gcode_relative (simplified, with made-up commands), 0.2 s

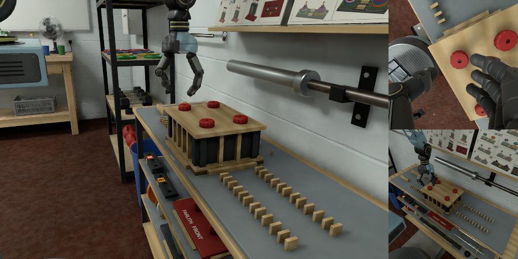R 576 50 209, -1 -1 -100, 83 -56 0, 58, tips 0 -39 176, 30 37 178, 0 42 178, -30 37 178. Camera 179 -800 389, 44 83 -33, 88 -47 1

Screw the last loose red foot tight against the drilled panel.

G91 G1 X-32.5 Y3.1 Z28.7 A-0.1 B-0.1 C0.0 S77.0
M100 (thumb) 0.0 -7.3 0.0
M100 (index) 0.0 6.9 0.0
M100 (middle) 0.0 6.6 -0.3
M100 (ring) 0.0 7.1 -0.8
